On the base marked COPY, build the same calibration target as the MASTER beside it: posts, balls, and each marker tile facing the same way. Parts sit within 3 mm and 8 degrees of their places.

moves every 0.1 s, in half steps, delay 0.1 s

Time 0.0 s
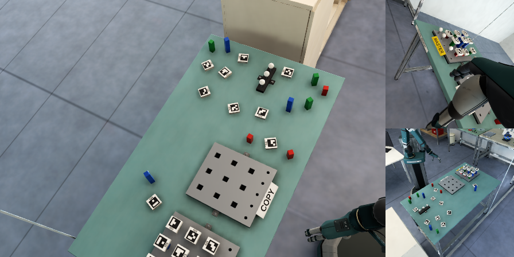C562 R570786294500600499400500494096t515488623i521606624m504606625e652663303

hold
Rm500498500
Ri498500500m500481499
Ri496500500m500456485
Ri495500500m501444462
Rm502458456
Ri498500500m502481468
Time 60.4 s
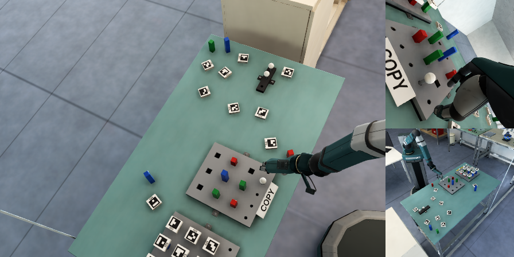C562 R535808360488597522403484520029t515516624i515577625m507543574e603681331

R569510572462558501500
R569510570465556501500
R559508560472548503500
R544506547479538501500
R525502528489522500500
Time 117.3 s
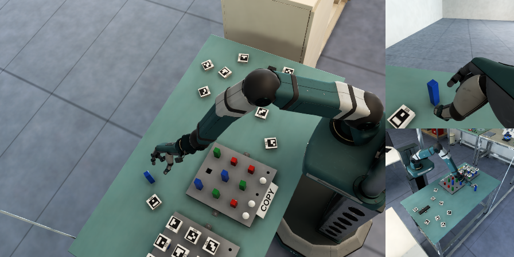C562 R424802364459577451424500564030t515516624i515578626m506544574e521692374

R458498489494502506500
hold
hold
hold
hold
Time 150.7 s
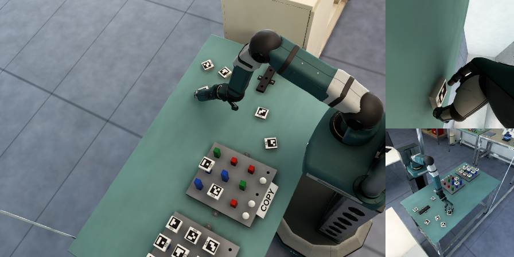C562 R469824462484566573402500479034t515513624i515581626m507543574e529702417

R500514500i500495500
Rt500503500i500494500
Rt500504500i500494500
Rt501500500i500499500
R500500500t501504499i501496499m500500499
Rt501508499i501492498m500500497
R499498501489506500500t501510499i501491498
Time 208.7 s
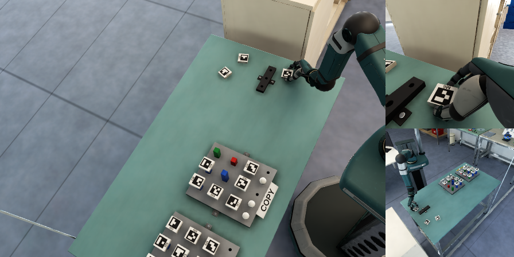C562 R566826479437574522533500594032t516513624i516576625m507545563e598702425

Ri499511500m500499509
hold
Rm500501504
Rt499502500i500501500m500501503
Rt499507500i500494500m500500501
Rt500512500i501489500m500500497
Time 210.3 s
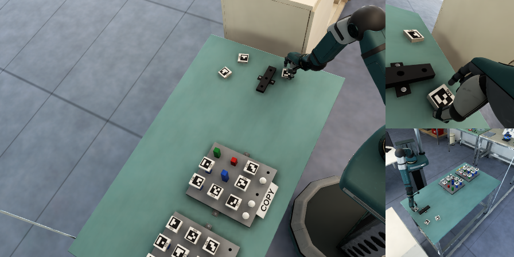C562 R564822479483599498480499598037t515511625i515583625m507543573e598691419

R490500493528420449500
R490502490536422453500
R493502490545426458500
R496504487551430461500
R499506487550444468500
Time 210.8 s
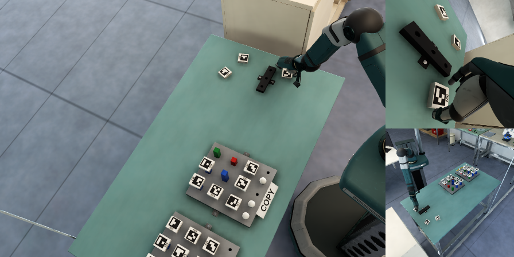C562 R564822479521594528421499561038t515510625i515584625m507543574e594691417

R499506490544458476500
R500504494530476487500
hold
hold
R500500500500500500500
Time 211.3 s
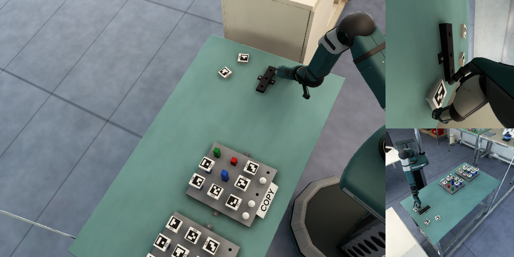C562 R563822478522575562406500533038t515510625i515584625m507543574e591695418

Rt500504500i500496500
R500508500511494497500t500505500i500495500
R503518500524486493500i500495500
R503522500521488493500t500504500i500495500
R500518500t500503500i500495500
R500510500t500503500i500495500
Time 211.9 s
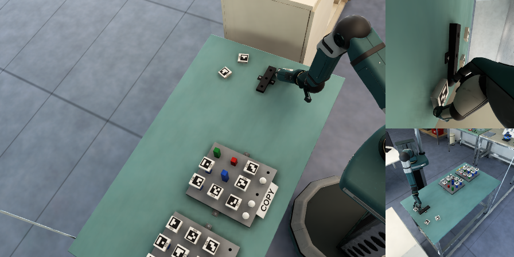C562 R564825478521567571404501527031t515515625i515578625m507543574e590700420

Rt500504500i500495500
Rt500501500i500499500
Rt501505499i501495499m500500498
Rt501509499i501491499m500500497
Rm500500497
R500500503486508506500t501510499i501490499m500500497
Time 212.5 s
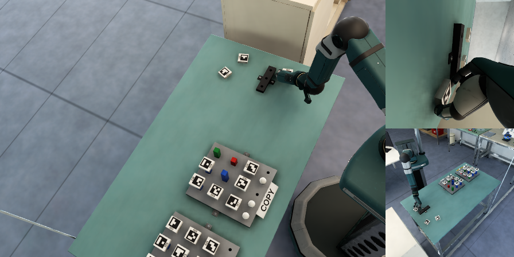C562 R564826478520566572404500527026t515517624i515574625m507543572e590701420

R499498504469520514500m500500497
R500496506455532520500m500500497
R501496507448542524500m500500497
R501496507448552530500
R503498506452556531500m500500497
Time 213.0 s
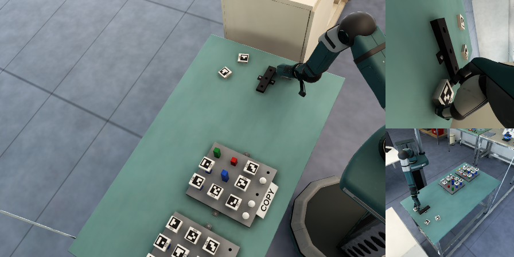C562 R564826478523588541414499551026t513518624i515574626m507544567e592695419

R504500504459560532500
R506500503465562535500m500500497
R506502503472564540500
R508502503477566540500
R510504501483566542500m500501499
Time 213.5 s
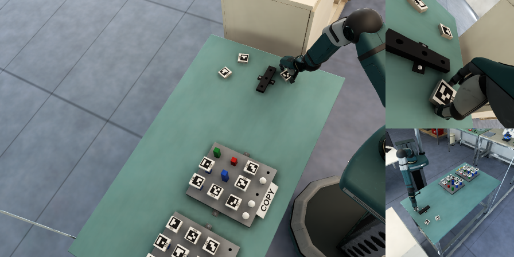C562 R564825478502600502453500588026t515518625i515574626m507544564e595693419

R510504501487564547500
R511504500493562549500
R511506497497558551500
R510508496501548547500
R508506497504536538500
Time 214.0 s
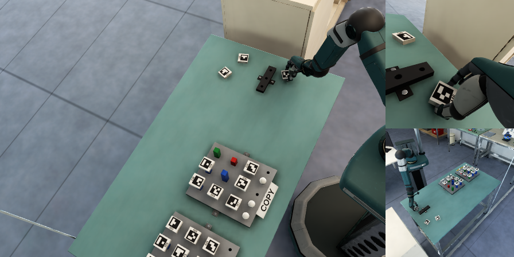C562 R565825477461592502507500600026t515518625i515574626m507544563e598694421

R503494500501512513500
R497478503499486484500
R493470504500462463500
R490470504502448453500
R493480504502460465500
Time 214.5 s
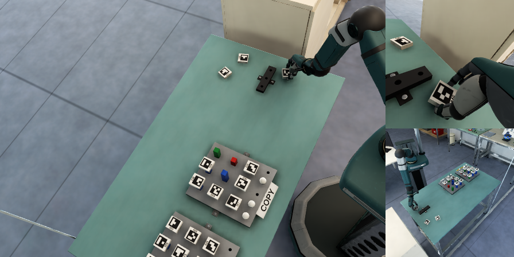C562 R565822477466594501500499600027t515517625i515574626m507544563e599692420

R496490501500482483500
R500498500499496496500
hold
R500500500
R499500499
R487492479500496500500
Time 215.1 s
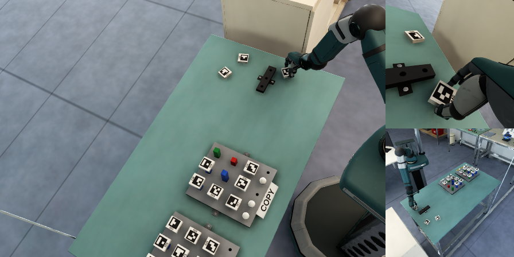C562 R565820478478597497487500599027t515517625i515574626m507544563e599689418

R470482453500490500500
R451478425501484501500
R437482402501480501500
R430488392499476501500
R427490389497474500500
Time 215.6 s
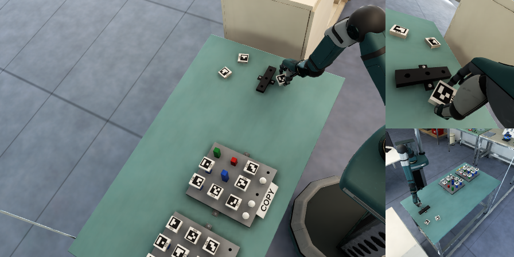C562 R556816464478597495477499597027t515518625i515574626m507544563e594684412

R425490388499474501500
R425490385499472501500
R424488384499470501500
R423488385499470501500
R423488385499470501500
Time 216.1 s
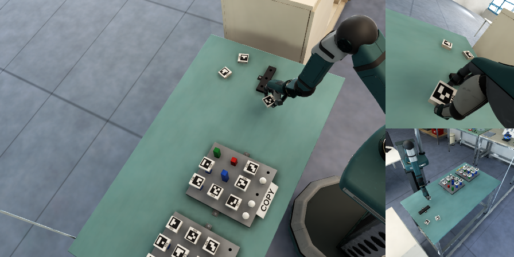C562 R538814436480597490455500589027t515518625i515574626m507544563e583679399

R423490385499470501500
R424490384499470501500
R424488384499470501500
R425488382497468500500
R425488382499470499500
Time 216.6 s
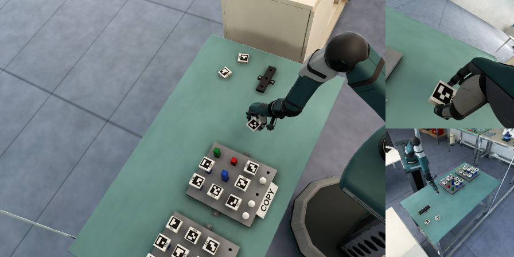C562 R520811408482597484433500574027t515518625i515574626m507544563e573676384

R427488384499470501500
R425488385499472501500
R437490399499476501500
R449492421499482501500
R470496450499488501500
